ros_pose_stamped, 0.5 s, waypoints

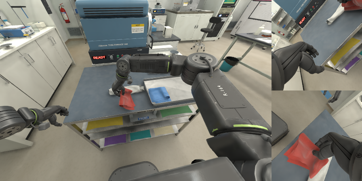R 508 -2 89, 1 -31 -95, 0 95 -31, 1, tips 13 34 103, 18 48 105, 3 48 105, -11 44 102, -23 46 92. L 400 294 91, 0 0 -100, -99 17 0, 40, tips 12 -13 104, 17 -65 105, 3 -65 105, -11 -66 102, -23 -68 92. Base. Camera 132 -14 506, 68 -13 -72, -19 -98 0
right_pose: {position: {x: 0.5085, y: -0.0019, z: 0.0895}, orientation: {x: -0.003, y: 0.988, z: -0.155, w: 0.004}}
right_gripper: {position: 0.0011}
right_thumb: {thumb_x: 0.0132, thumb_y: 0.0343, thumb_z: 0.1025}
right_index: {index_x: 0.0177, index_y: 0.0478, index_z: 0.1046}
right_middle: {middle_x: 0.0029, middle_y: 0.0482, middle_z: 0.1045}
right_ring: {ring_x: -0.0110, ring_y: 0.0439, ring_z: 0.1020}
right_little: {little_x: -0.0235, little_y: 0.0458, little_z: 0.0919}
left_pose: {position: {x: 0.4002, y: 0.2937, z: 0.0914}, orientation: {x: 0.644, y: -0.765, z: 0.001, w: 0.002}}
left_gripper: {position: 0.0396}
left_thumb: {thumb_x: 0.0123, thumb_y: -0.0131, thumb_z: 0.1043}
left_index: {index_x: 0.0173, index_y: -0.0652, index_z: 0.1050}
left_middle: {middle_x: 0.0033, middle_y: -0.0654, middle_z: 0.1050}
left_ring: {ring_x: -0.0108, ring_y: -0.0656, ring_z: 0.1023}
left_little: {little_x: -0.0232, little_y: -0.0679, little_z: 0.0920}
base: {forward: 0.0000, left: 0.0000, turn_left: 0.000}

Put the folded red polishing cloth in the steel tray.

right_pose: {position: {x: 0.5088, y: -0.0448, z: 0.1566}, orientation: {x: -0.003, y: 0.996, z: -0.089, w: 0.001}}
right_gripper: {position: 0.0000}
right_thumb: {thumb_x: 0.0135, thumb_y: 0.0402, thumb_z: 0.1004}
right_index: {index_x: 0.0171, index_y: 0.0439, index_z: 0.1026}
right_middle: {middle_x: 0.0031, middle_y: 0.0458, middle_z: 0.1036}
right_ring: {ring_x: -0.0110, ring_y: 0.0437, ring_z: 0.1020}
right_little: {little_x: -0.0234, little_y: 0.0457, little_z: 0.0919}
left_pose: {position: {x: 0.4003, y: 0.2935, z: 0.0914}, orientation: {x: 0.644, y: -0.765, z: 0.000, w: 0.001}}
left_thumb: {thumb_x: 0.0124, thumb_y: -0.0128, thumb_z: 0.1043}
left_index: {index_x: 0.0173, index_y: -0.0653, index_z: 0.1050}
left_middle: {middle_x: 0.0034, middle_y: -0.0647, middle_z: 0.1050}
left_ring: {ring_x: -0.0108, ring_y: -0.0651, ring_z: 0.1023}
left_little: {little_x: -0.0232, little_y: -0.0677, little_z: 0.0919}
base: {forward: 0.0001, left: 0.0001, turn_left: 0.000}
